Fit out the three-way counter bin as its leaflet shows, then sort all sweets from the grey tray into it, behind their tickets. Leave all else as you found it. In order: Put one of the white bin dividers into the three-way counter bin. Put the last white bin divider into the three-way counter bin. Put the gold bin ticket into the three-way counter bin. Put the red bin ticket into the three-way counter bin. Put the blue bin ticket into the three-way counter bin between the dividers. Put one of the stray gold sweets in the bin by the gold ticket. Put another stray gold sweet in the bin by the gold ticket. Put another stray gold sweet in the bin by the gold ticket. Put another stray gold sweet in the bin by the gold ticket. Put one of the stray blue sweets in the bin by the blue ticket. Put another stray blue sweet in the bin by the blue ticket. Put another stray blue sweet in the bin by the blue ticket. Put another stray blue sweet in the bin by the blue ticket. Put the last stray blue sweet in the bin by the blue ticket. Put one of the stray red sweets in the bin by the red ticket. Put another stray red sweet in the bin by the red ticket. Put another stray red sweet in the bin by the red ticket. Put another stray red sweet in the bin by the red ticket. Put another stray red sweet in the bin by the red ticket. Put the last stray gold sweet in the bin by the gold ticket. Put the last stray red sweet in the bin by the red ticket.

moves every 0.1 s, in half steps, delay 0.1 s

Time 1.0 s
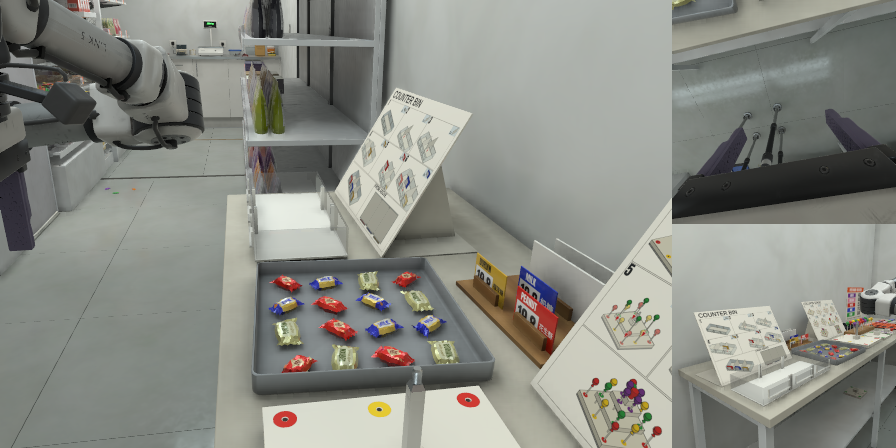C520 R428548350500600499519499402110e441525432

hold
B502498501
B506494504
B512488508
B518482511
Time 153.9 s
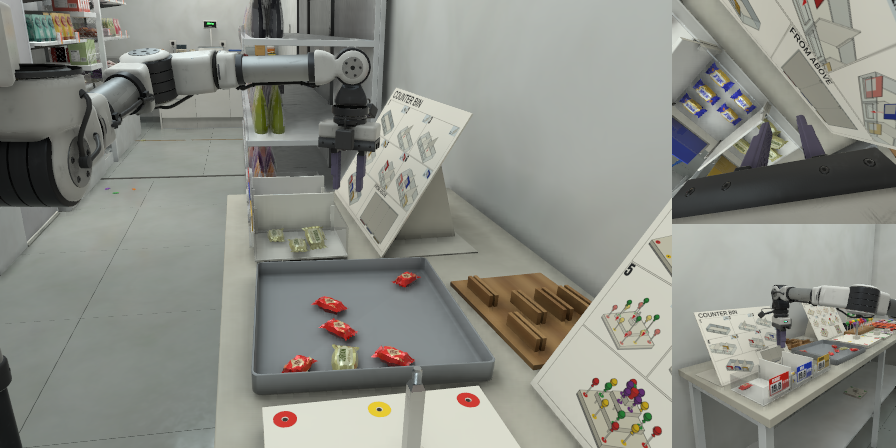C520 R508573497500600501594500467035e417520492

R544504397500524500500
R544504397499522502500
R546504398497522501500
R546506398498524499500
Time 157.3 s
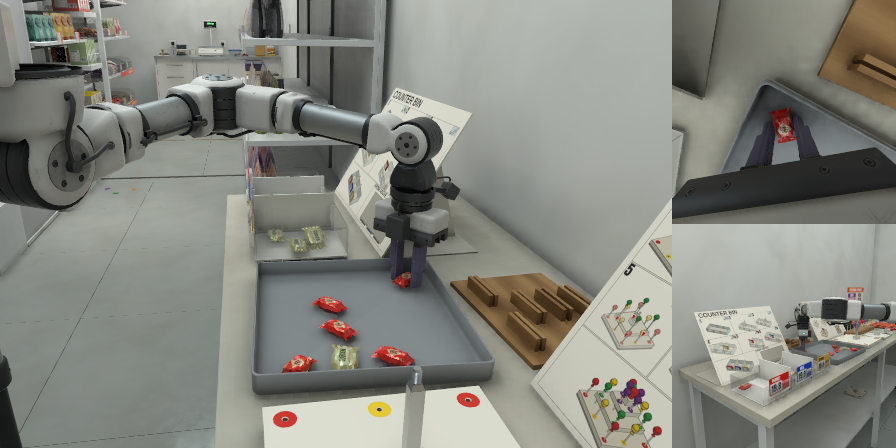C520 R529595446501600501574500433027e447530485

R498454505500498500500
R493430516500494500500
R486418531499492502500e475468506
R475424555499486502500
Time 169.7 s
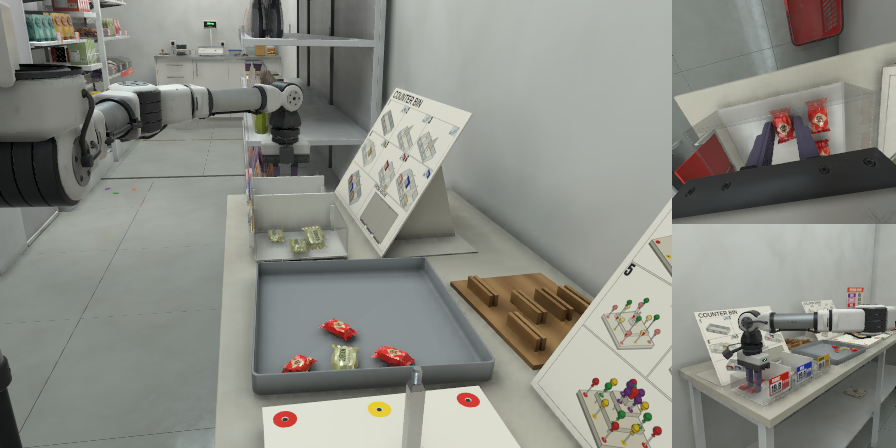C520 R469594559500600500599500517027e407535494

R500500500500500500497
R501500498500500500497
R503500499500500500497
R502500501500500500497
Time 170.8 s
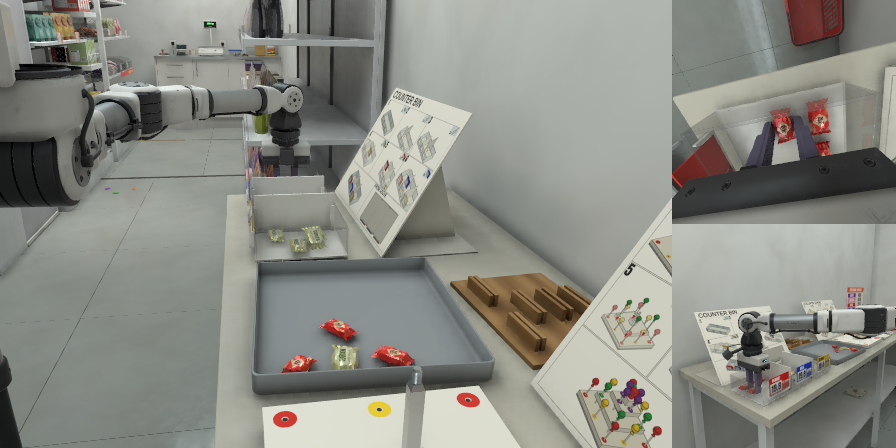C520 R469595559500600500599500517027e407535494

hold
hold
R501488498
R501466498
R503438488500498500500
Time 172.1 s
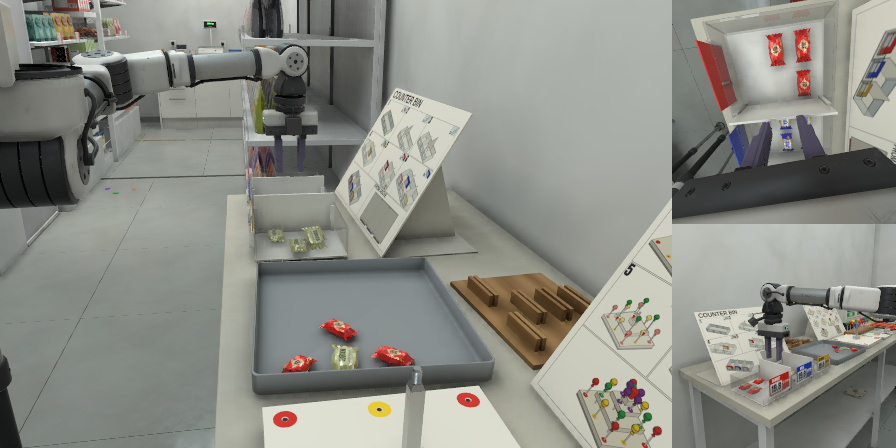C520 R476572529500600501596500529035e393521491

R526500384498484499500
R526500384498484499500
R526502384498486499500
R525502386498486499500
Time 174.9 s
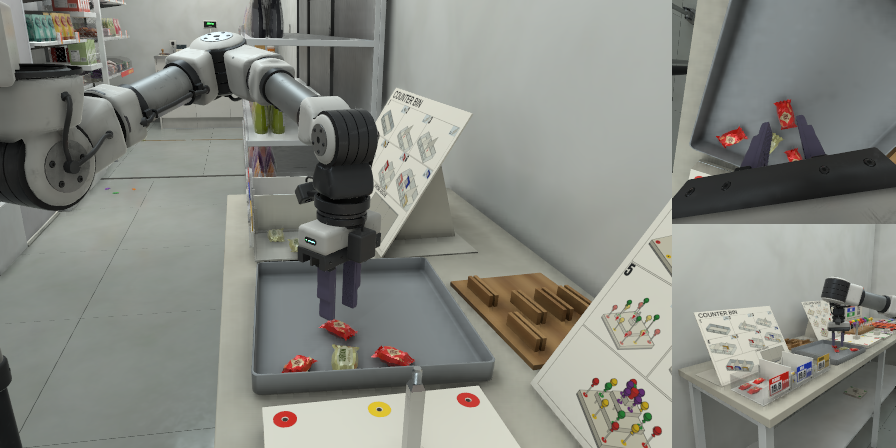C520 R501588406500600500566500575035e451514480

R501542503
R500536500
R500522500
R500508500
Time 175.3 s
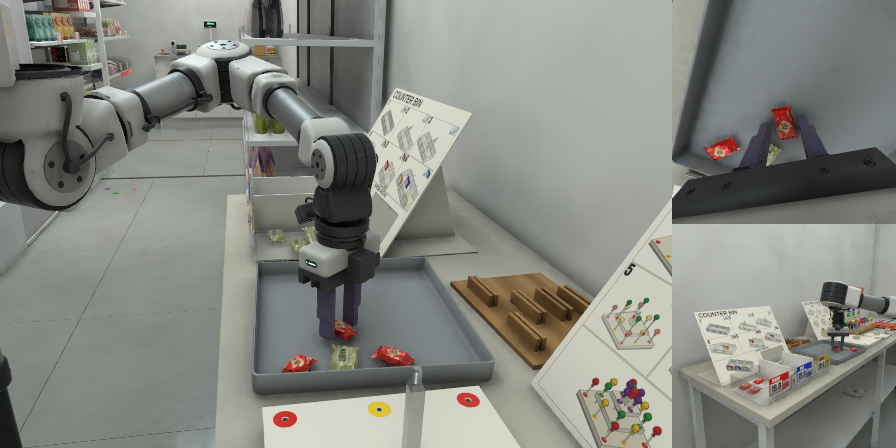C520 R501595407500600500566499575038e452517480

hold
R500500500
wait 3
R500500500500500500486
hold
hold
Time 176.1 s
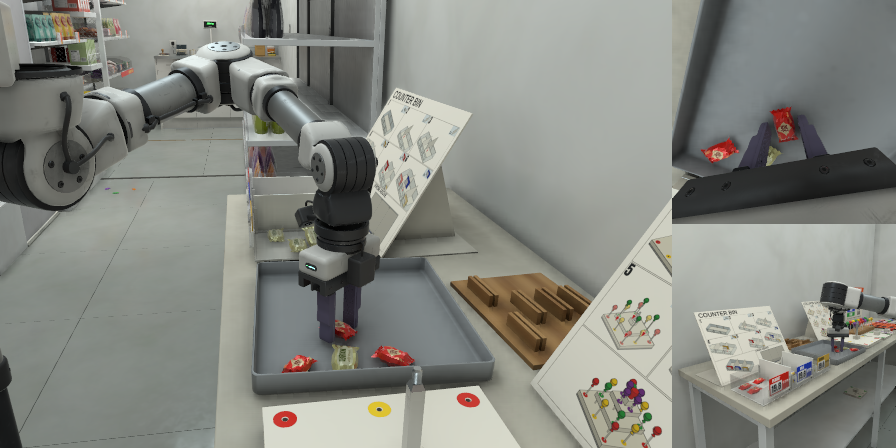C520 R501596407500600500566499575030e452517480

hold
hold
hold
R499478502500500500497
R499452508500502500497
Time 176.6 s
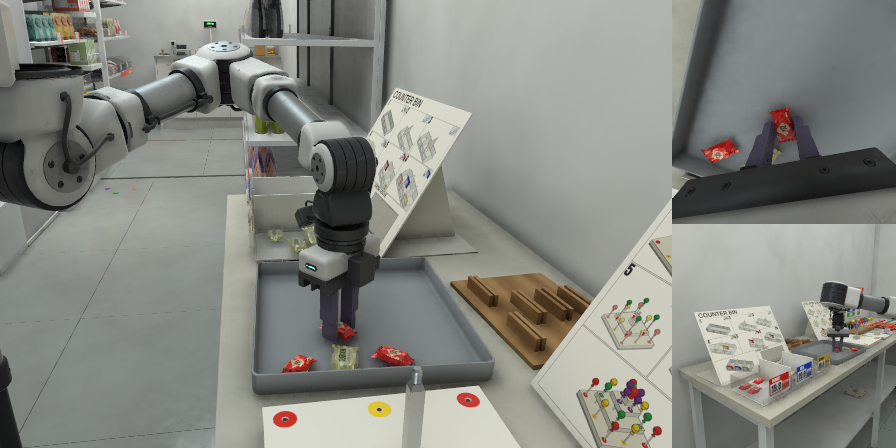C520 R501594407500600500566499575027e452516480

R496430524500504500497
R491422544500506500497
R485434572500510500497
R478456593499514502497
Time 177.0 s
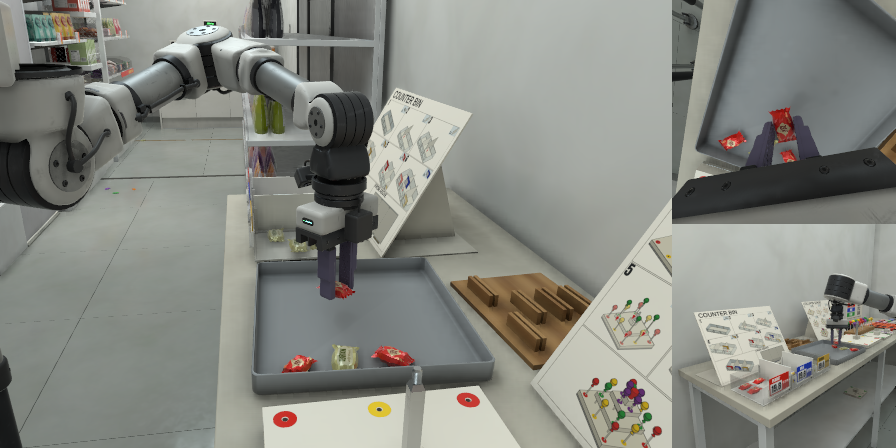C520 R499579416501600500569499572027e440510484

R477476606499516502497
R475488609500516500497
R477494610500516500497e406526524
R477494610500514500497
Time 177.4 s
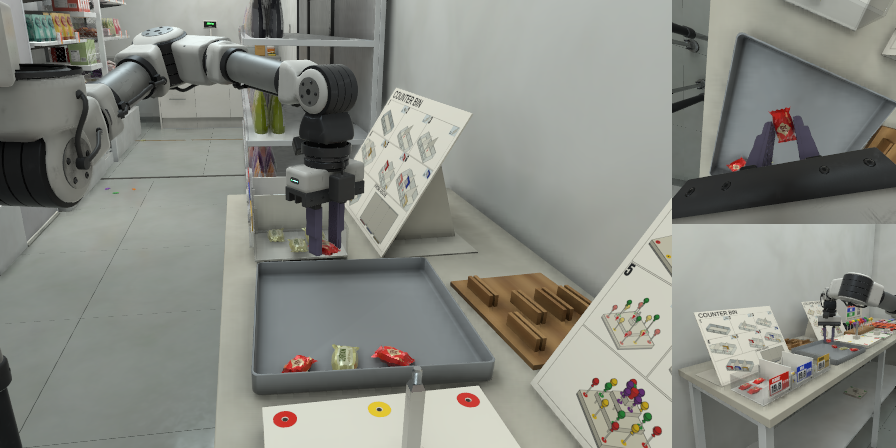C520 R494576438501600500577500563027e419513490

R477492610500514500497
R474492611502516501500
R474494611502516501497
R477494610501516503497
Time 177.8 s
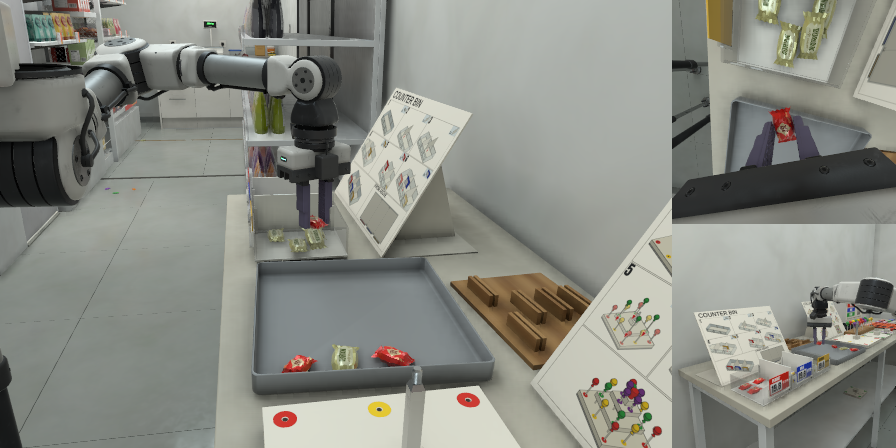C520 R489574462501600500584499554027e403517491

R477494610499516502500
R477494610500516500500
R475494609501516498497
R475492609502516501500
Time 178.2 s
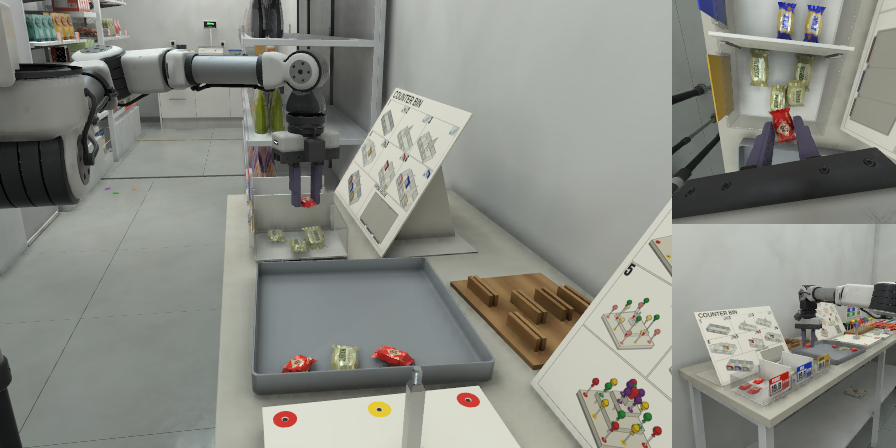C520 R484573485501600499590500544027e394520491

R476492612502516501500
R476494612502516501500
R476494612500516500500
R477492610500516500500
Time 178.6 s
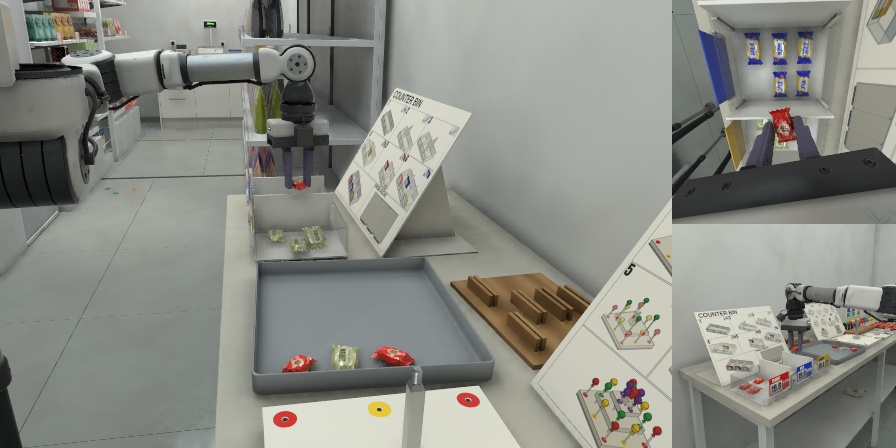C520 R479571508500600499594500534027e391522491

R477492610502516501497
R477494610502516501500
R477494610502516501500
R479500607503516499500
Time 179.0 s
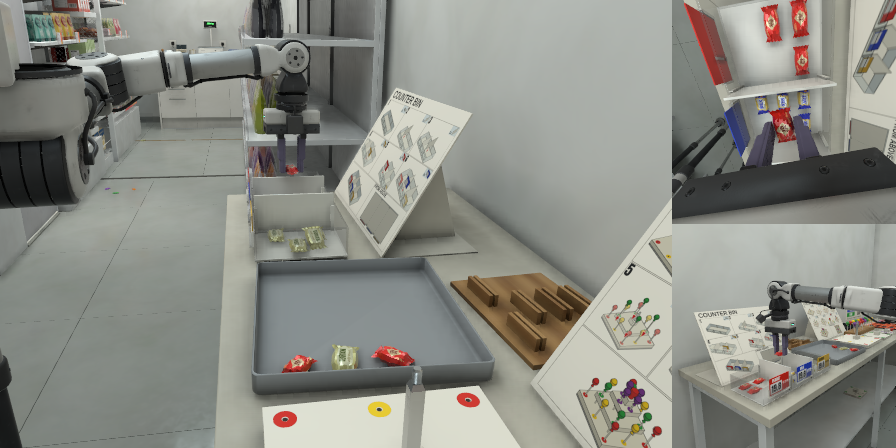C520 R474570531500600499597500523027e395523491

R485524583503512499500
R489552554502508501500
R497564527
R500564509
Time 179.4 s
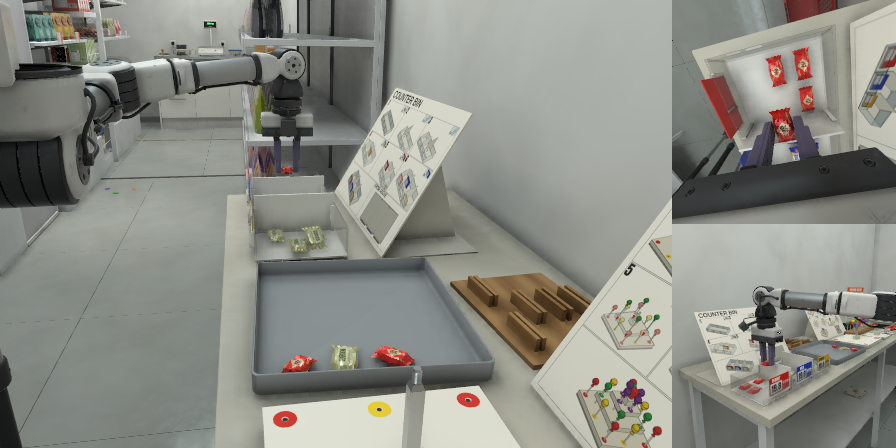C520 R472578544500600500599501516027e398527492

R502560501
R501560498
R500556500
R501548498
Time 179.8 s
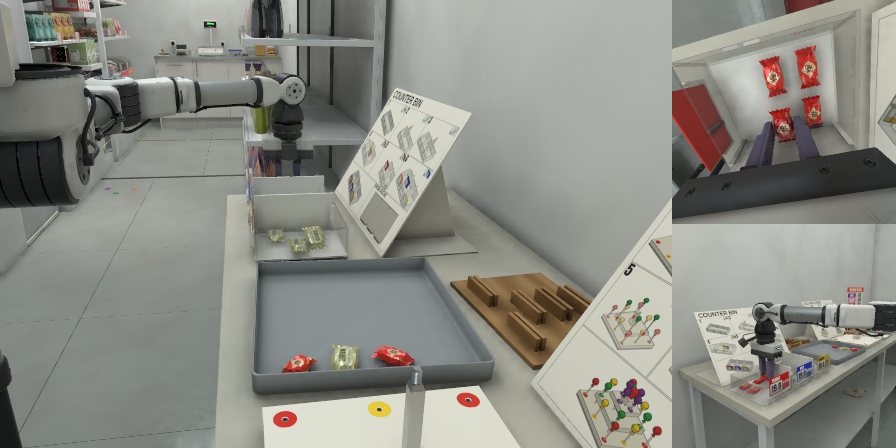C520 R472591544499600500599501516027e398533493

R501528498
hold
hold
hold
R500500500500500500510
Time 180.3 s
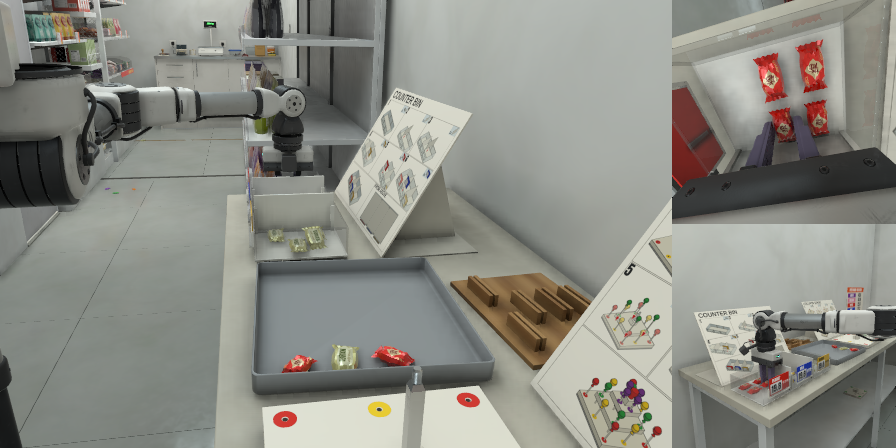C520 R472594544500600500599500517027e398535493

R500500500500500500508
hold
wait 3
R500488500
R500466500
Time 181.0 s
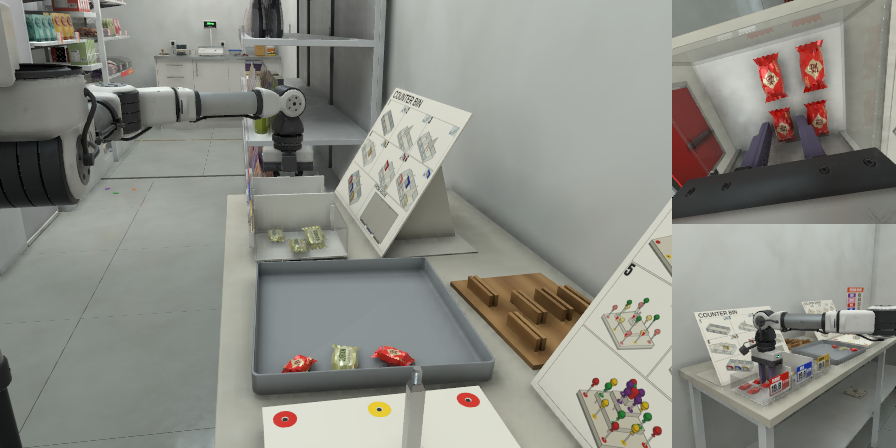C520 R472594544500600500599500517035e398535493

R500438500
R501414498
R506408481500498500500
R514416454500492500500
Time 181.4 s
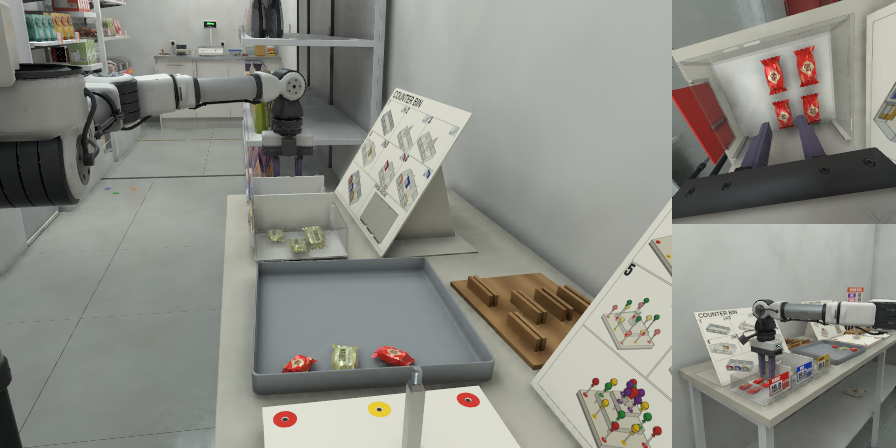C520 R472580544500600500599500517035e398527492

R522444427500488500500
R529476406498484499500
R532498394498482499500e486500498
R534506390498482499500e494502499
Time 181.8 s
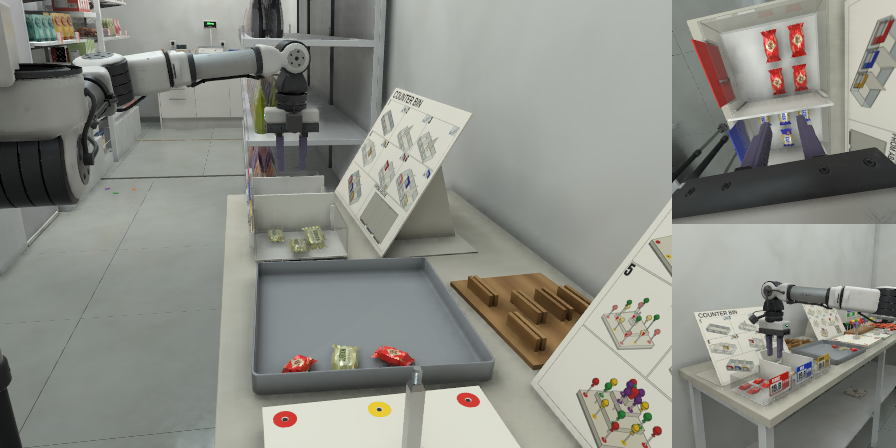C520 R477571527500600500597500526035e394522491

R534508390500482500500e500500500
R533506392500482500500
R533506392498484499500
R534508390498484499500
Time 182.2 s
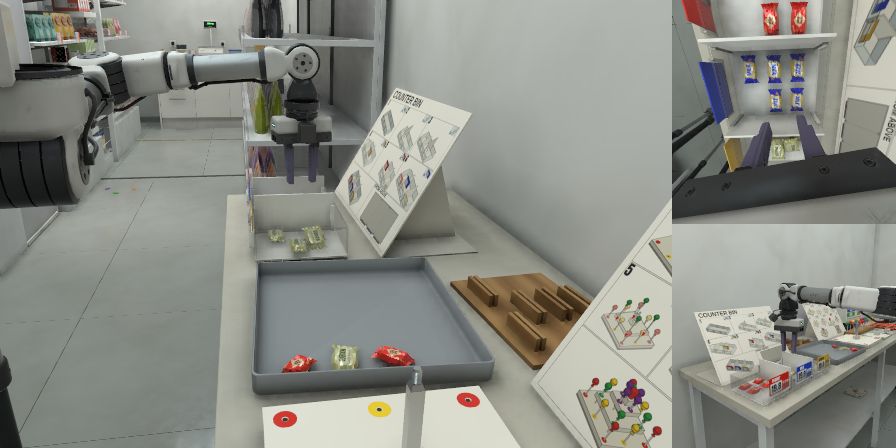C520 R484572505500600501593500538035e395522491

R534508390498482499500
R533506392500482500500
R533506392500482500500
R533506392498482499500
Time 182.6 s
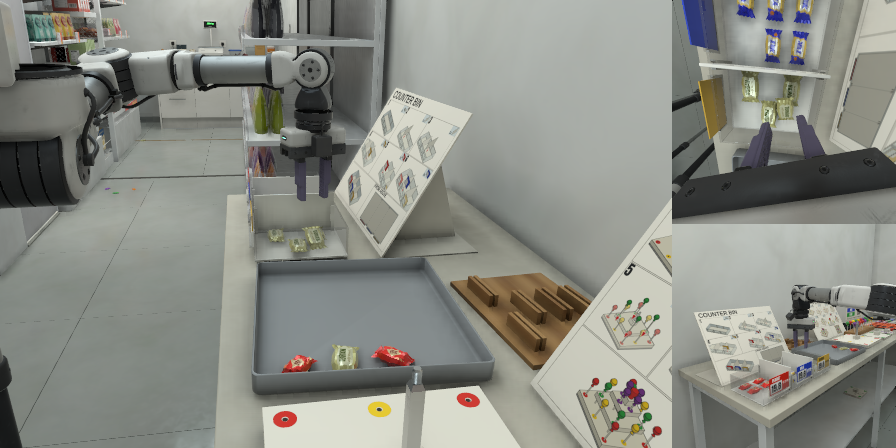C520 R490573482500600501587499549035e402519492

R533508392498484499500
R532506394498484499500
R533506392500482500500
R533506392500482500500
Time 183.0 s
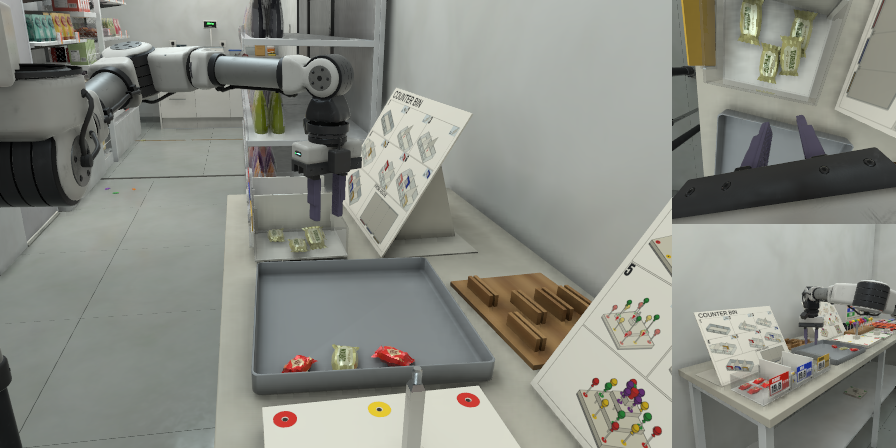C520 R497574459500600500580500560035e414517491

R533506392498482499500
R532506394498482499500
R532506394500484500500
R533506392500484500500
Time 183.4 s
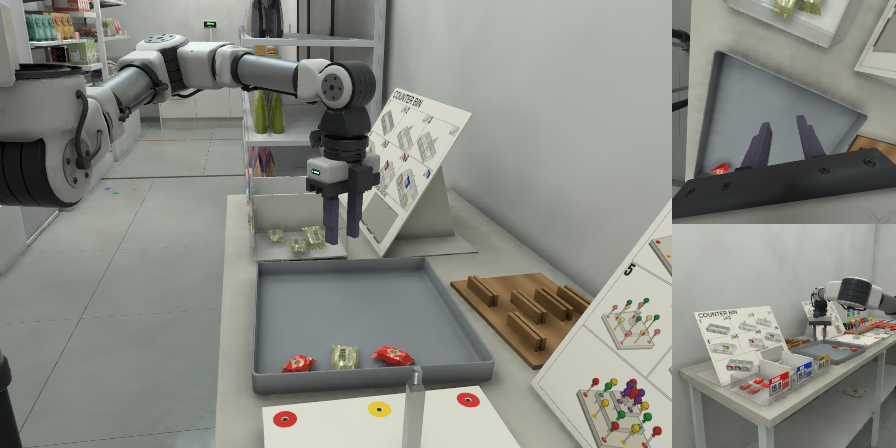C520 R504576437500600500572500570035e432513487

R533506392500482500500
R532506394498482499500
R532506394498482499500
R535506393500482500500
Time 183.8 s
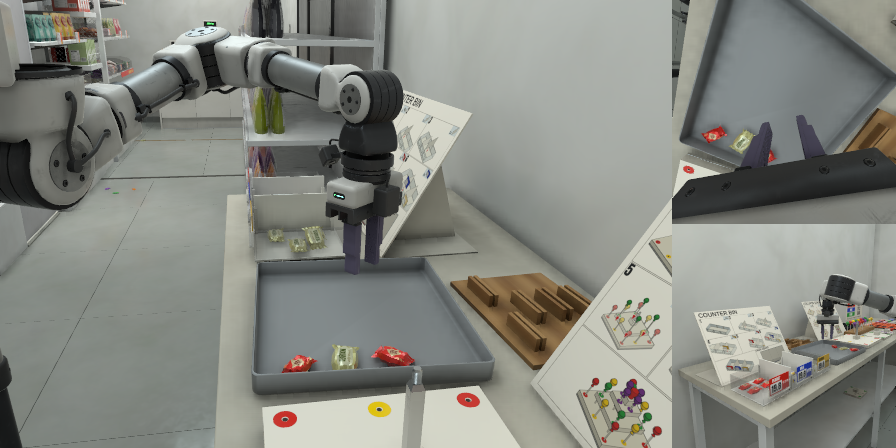C520 R510577414500600500563500578035e451511479

R533512397501484498500
R528526407501486498500
R520538432498490499500
R513544462498494499500
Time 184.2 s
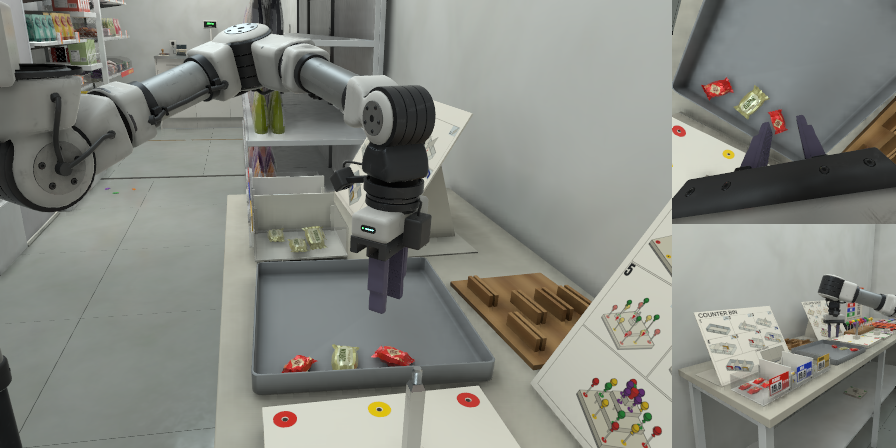C520 R516581394500600501553499585035e468511467

R504536486
R502518496
hold
R500500500
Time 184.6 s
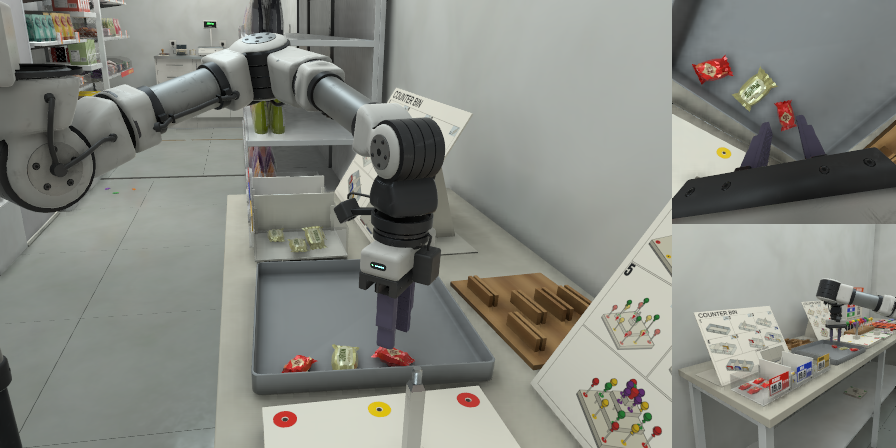C520 R518587390500600500552500586035e470513466

hold
R499508502500502500503
R503526503500504500500
R503538503
R502540501500502500500
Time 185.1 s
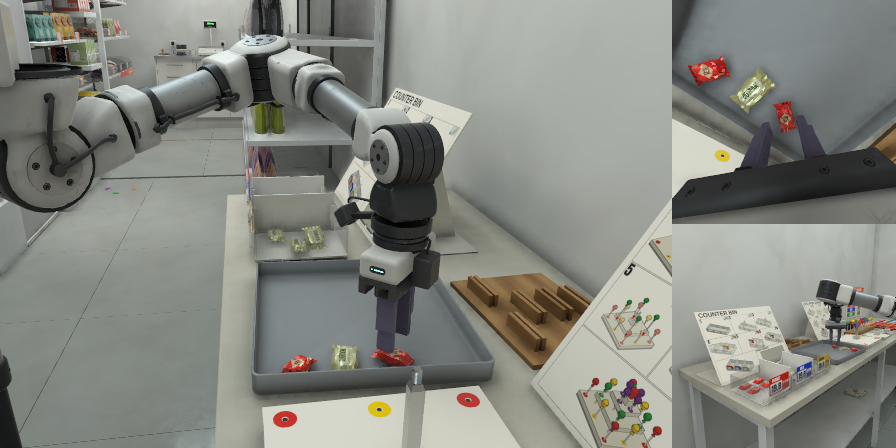C520 R518590391500600500553500585038e470516466

R500530500
hold
R500504500
hold
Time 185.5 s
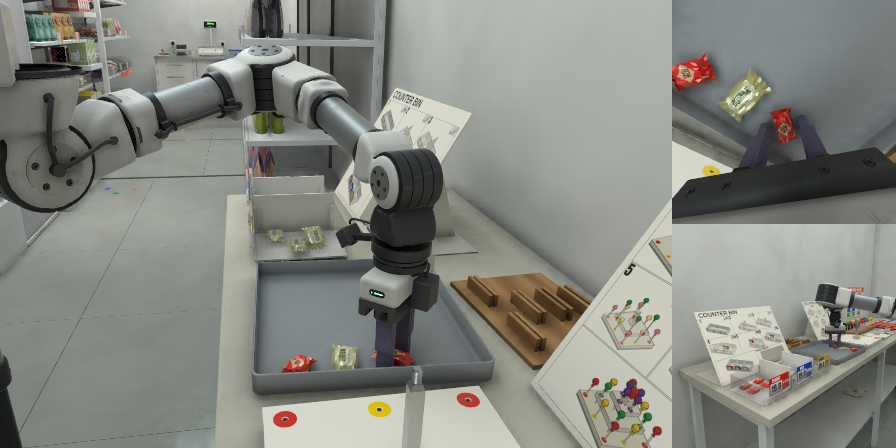C520 R518596391500600500554500584038e471518466

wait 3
R500498500500500500486
hold
R500500500
hold
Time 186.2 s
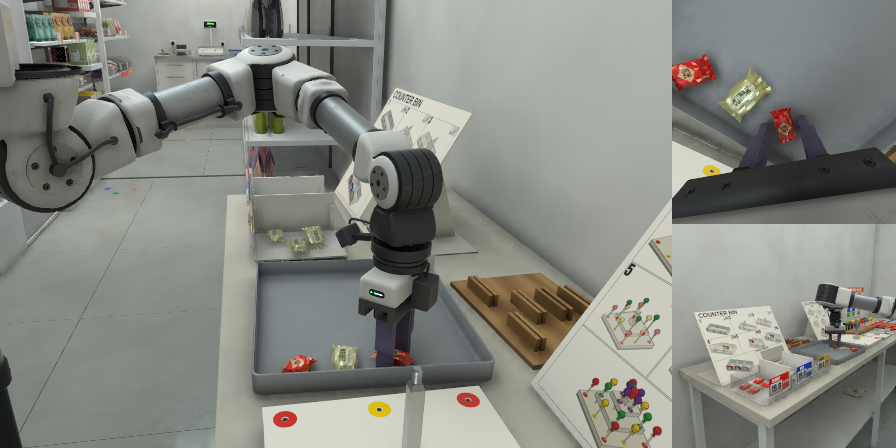C520 R518595391500600500554500584036e471517466

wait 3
R500500500500500500497
R500500500500500500497
R500500500500500500497
R500500500500500500497
R499488502500500500497
R498466504500500500497
R493446521500504500497
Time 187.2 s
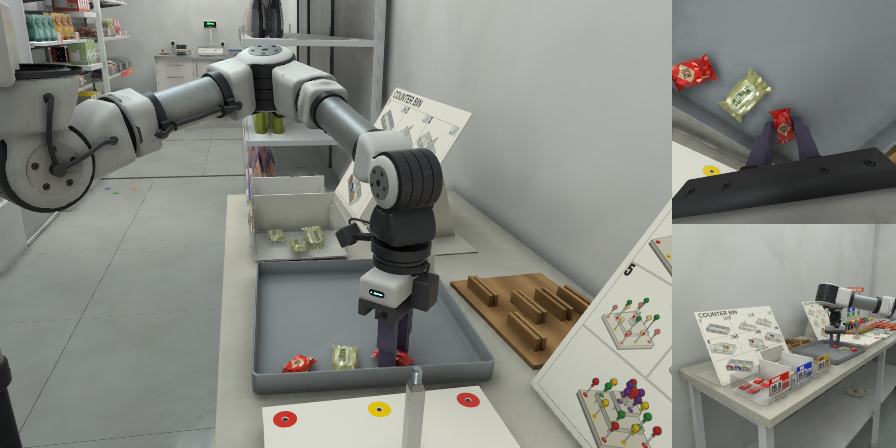C520 R518594391500600500554500584027e470516466

R484434545499508502497e452474533
R474442574499510502500e433480547
R466462595502512501500e417490557
R460480603502514501500
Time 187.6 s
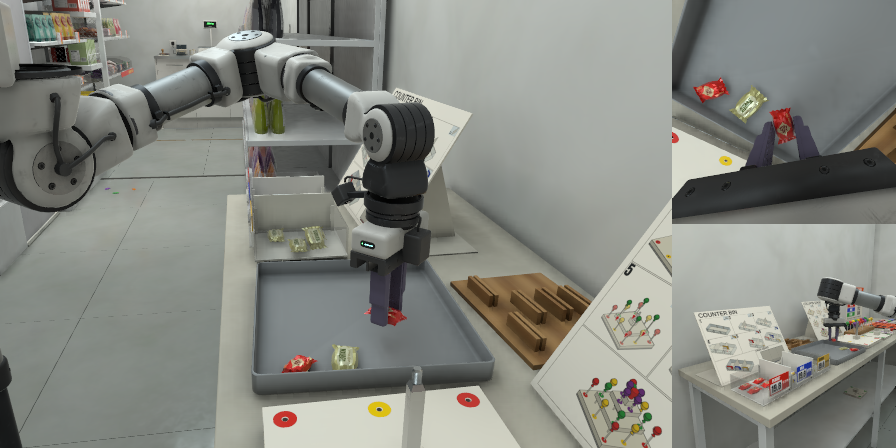C520 R514582402500600500559500581027e457512475

R461488607499516502500
R461490607499516502500
R460490609500516500500
R461490607500516500500
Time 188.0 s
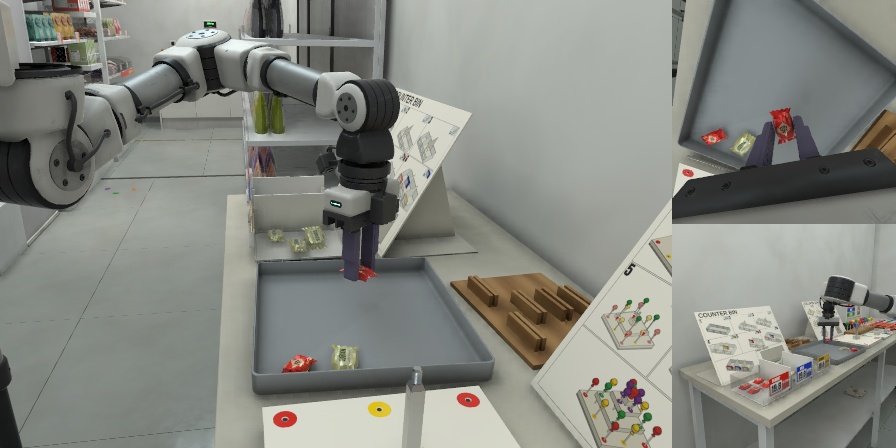C520 R506579425500600500567500574027e436513486

R461490607502516501500
R461490607502516501500
R461488607500514500500
R461488607499514502500
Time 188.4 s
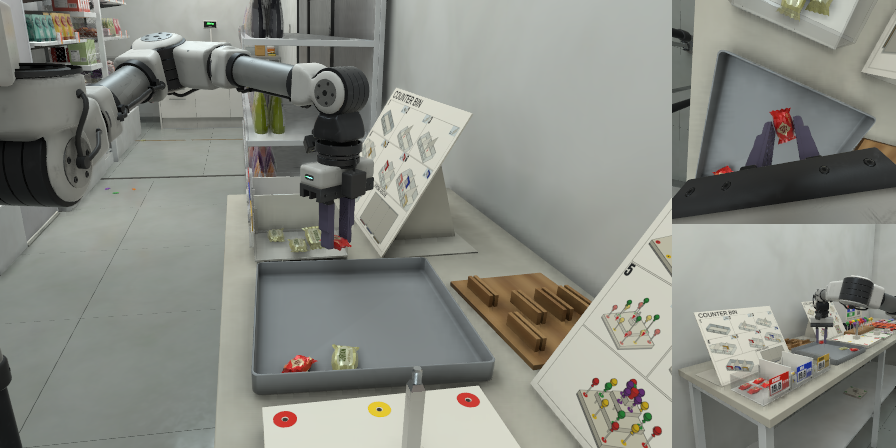C520 R498577447500600500576500565027e416515491

R461490607501516503500
R461490607502516501500
R461490607500516500500
R460488609500516500500
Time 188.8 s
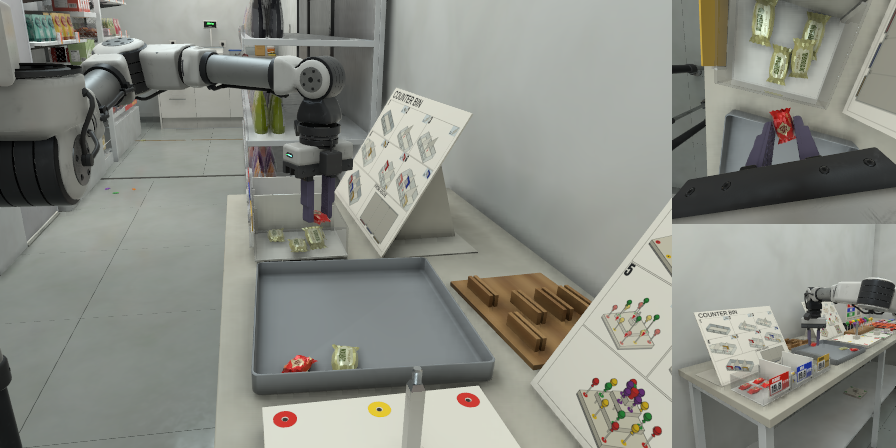C520 R490574470500600500582500557027e400517491

R460490609500516500500
R462490608502516501500
R461490607502516501500
R461490607502514501500
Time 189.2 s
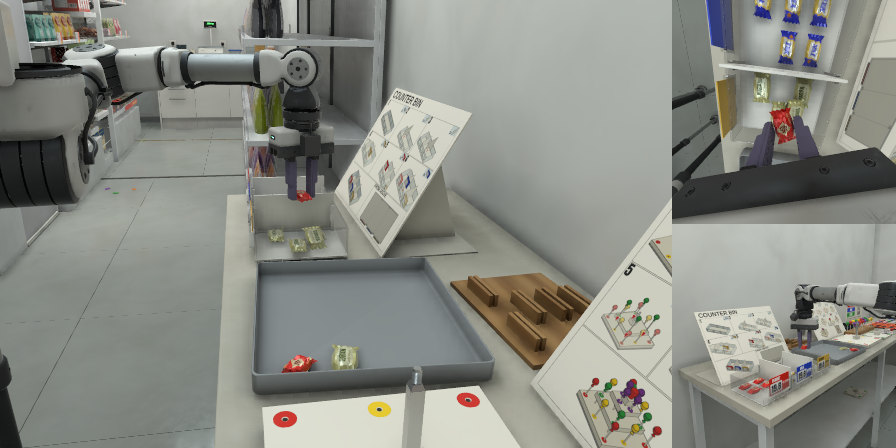C520 R482572493500600500588500547027e391519490

R461488607500514500500
R461488607500516500500
R462490608500516500500
R460490609502516501500
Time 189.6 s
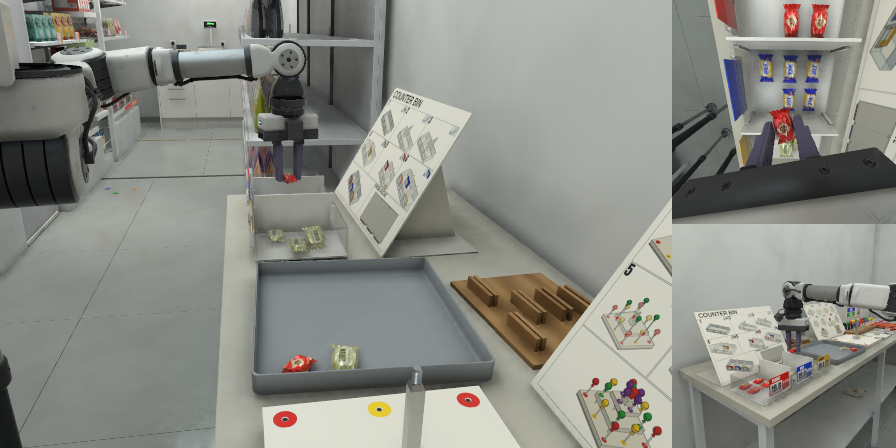C520 R473570515500600499593500537027e387521490

R460490609502516501500
R462498608502516501500
R463510606502516501500
R464532600502514501500
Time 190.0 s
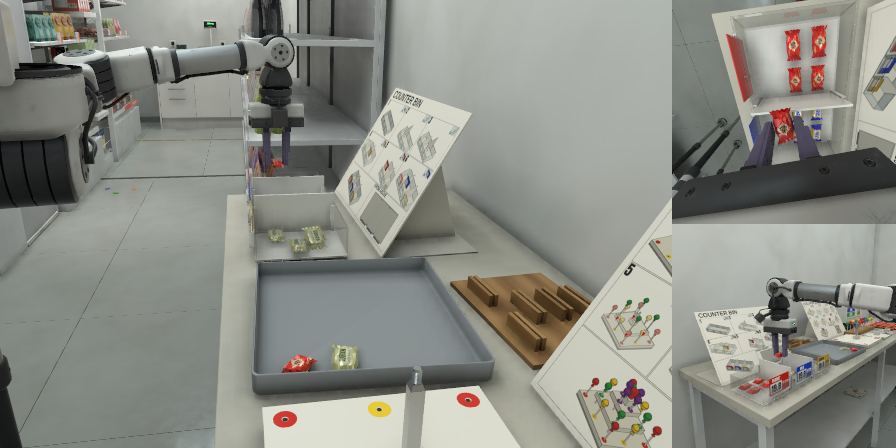C520 R465569538500600499597500526027e391522491

R469558589503512499500
R478578569503510499500
R486592546502508501500
R493588525
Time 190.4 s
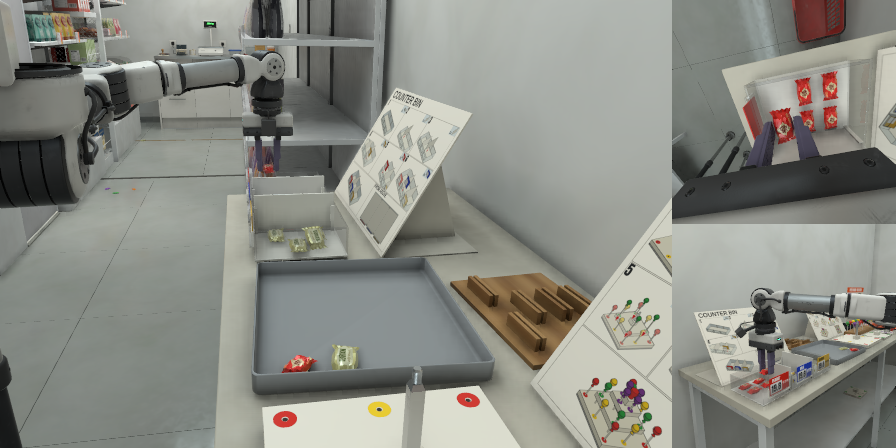C520 R459581555500600500598500518027e395530492

R498574510
R501546503501500498497
R500520500501500498497
R500504500500500500497
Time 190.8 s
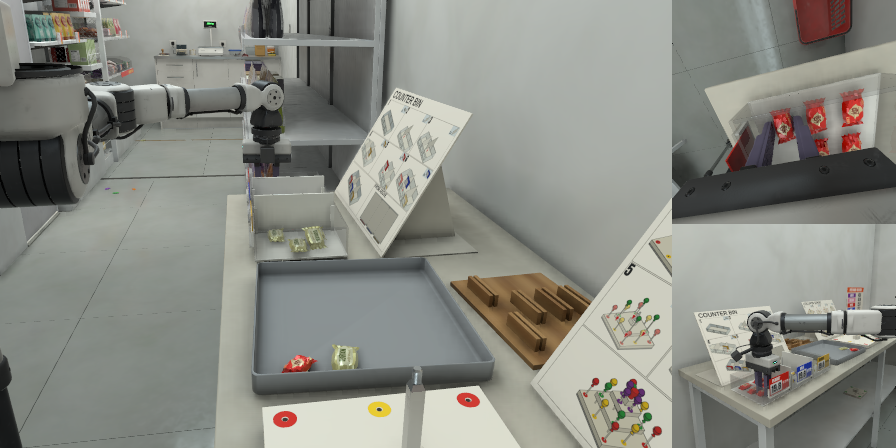C520 R459594557500600500599500517027e395535493

hold
R502500501500500500497
R500500500500500500497
R500500500500500500497
R500500500500500500497
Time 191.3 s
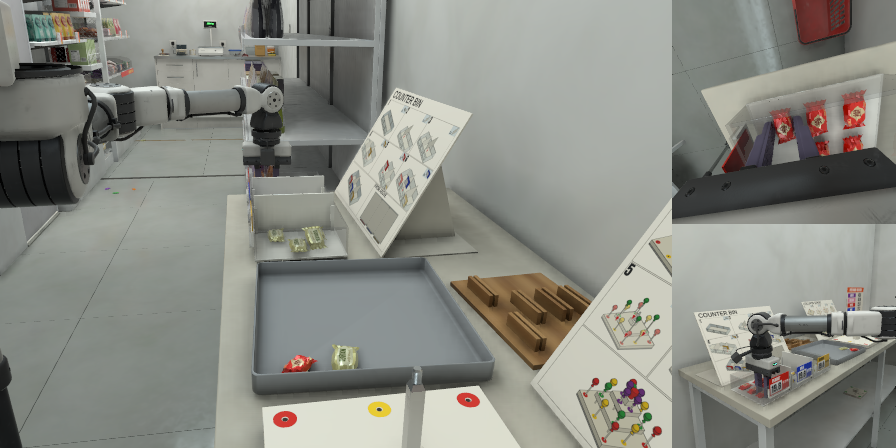C520 R459595557500600500599500517027e395535493

R500500500500500500497
R500500500500500500497
R500500500500500500508
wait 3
R500496500
R501476498
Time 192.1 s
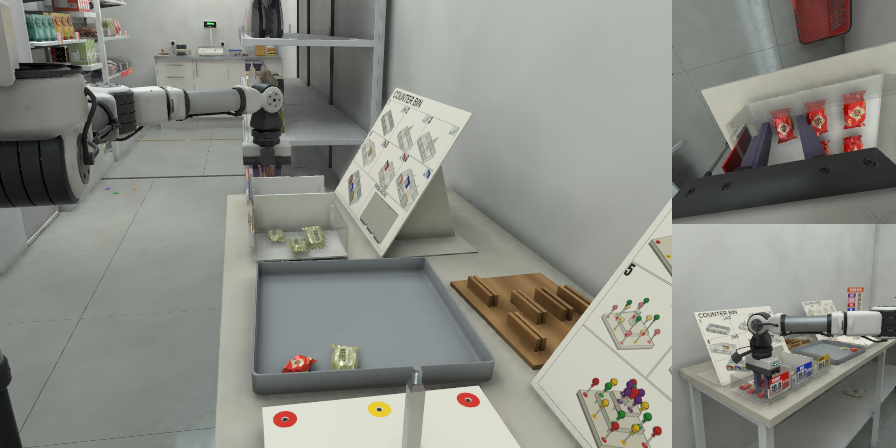C520 R459594557500600500599500517035e395535493

R500452496
R502424486
R509410471500502500500
R515412447
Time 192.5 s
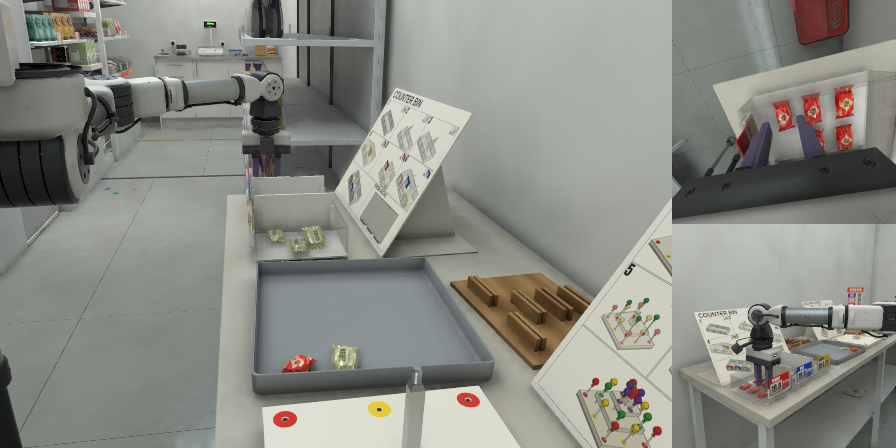C520 R459583555500600500599500516035e394528492

R521426424500504500500e470466489
R525452406500504500500e466478489
R530476395499504502500e469490491
R529494390497504501500
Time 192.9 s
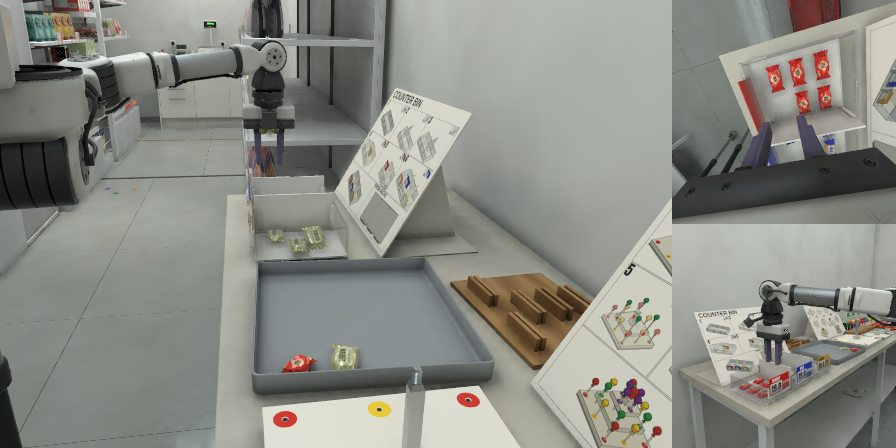C520 R463569539500600501599500514035e387522490

R530508389498504499500
R531514387498504499500
R531514387498504499500
R531514387498506499500
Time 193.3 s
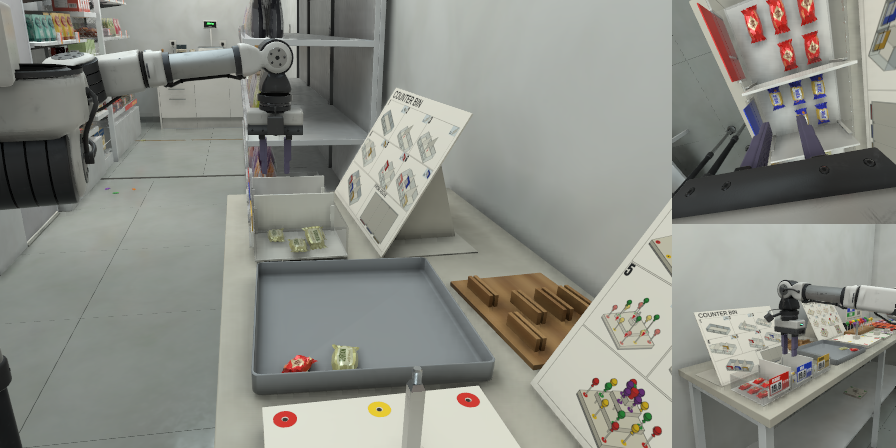C520 R469570516500600501599500511035e384522489

R531514387498506499500
R531512387
R533512388498504499500
R533512388498506499500
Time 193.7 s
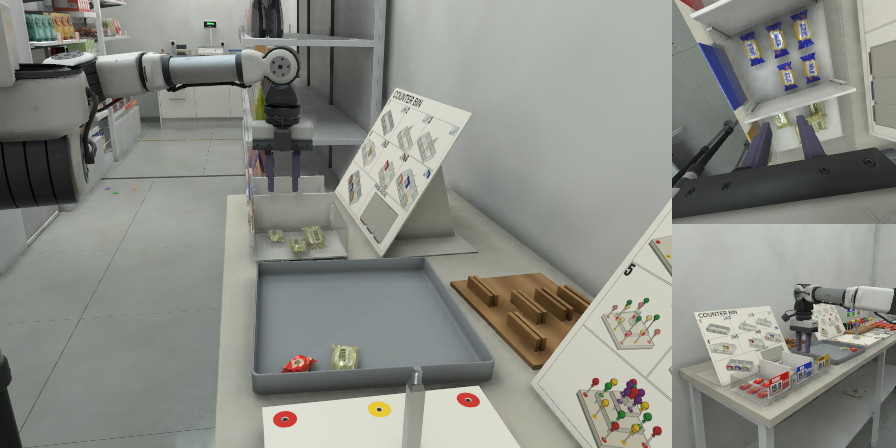C520 R475573492500600501600500508035e386522489

R530512389
R530512389497504501500
R530512389498506499500
R530514389500506500500
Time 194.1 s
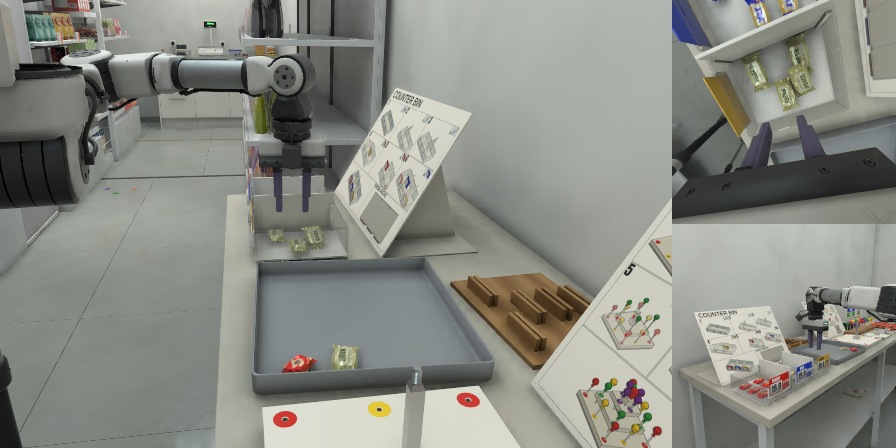C520 R482576469500600500600500504035e396521491

R529512390500504500500
R530512389500504500500
R530512389498504499500
R529512390498506499500
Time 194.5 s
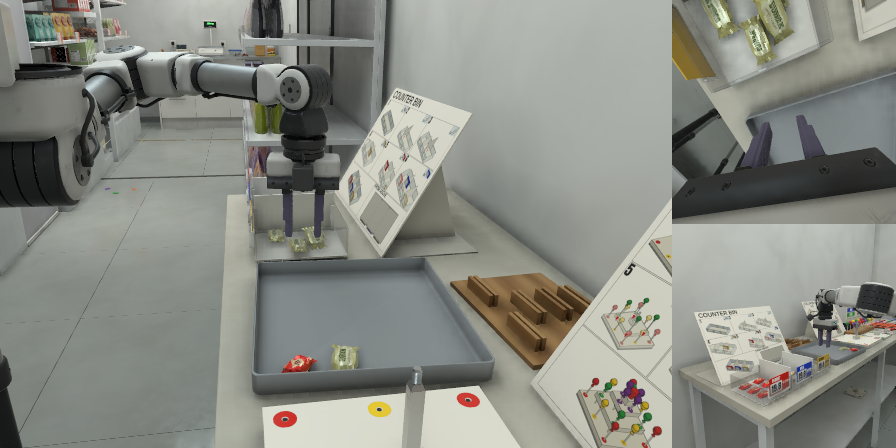C520 R488578446500600501600500501035e413519492

R529512390
R529512390500504500500
R532512389500506500500
R532512389
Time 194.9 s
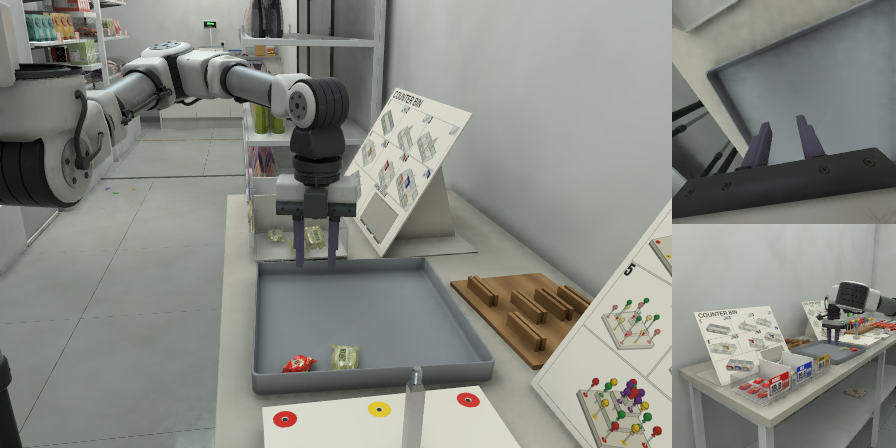C520 R494581422500600501600500497035e436517487

R531512391498504499500
R530510395498504499500
R526512404500506500500
R519520428
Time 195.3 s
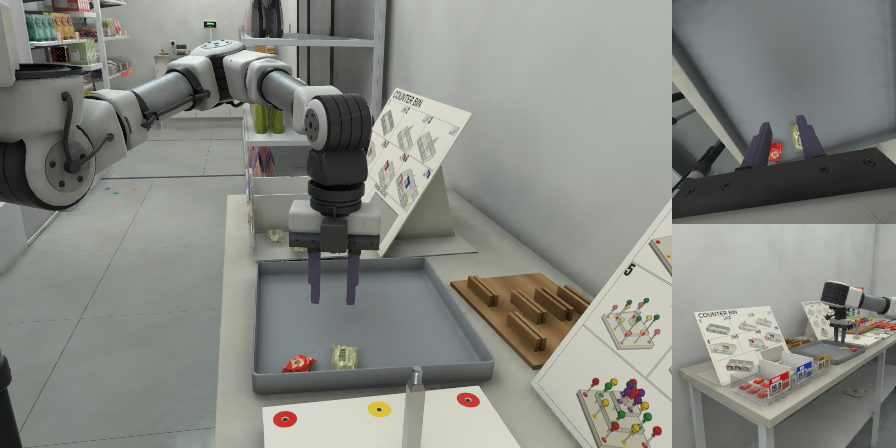C520 R500583400500600501600501494035e458516476

R512526455
R505518480
hold
hold
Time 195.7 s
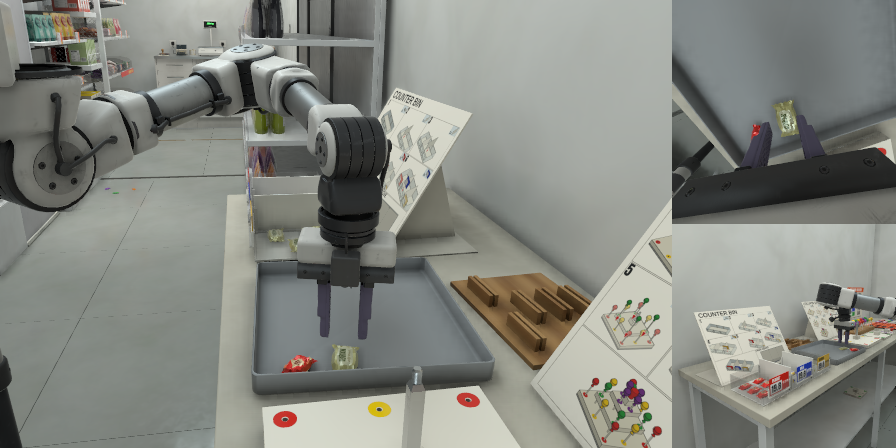C520 R502587391500600501600500493035e464517472

hold
R500500500498500499511
hold
R500500500500500500500
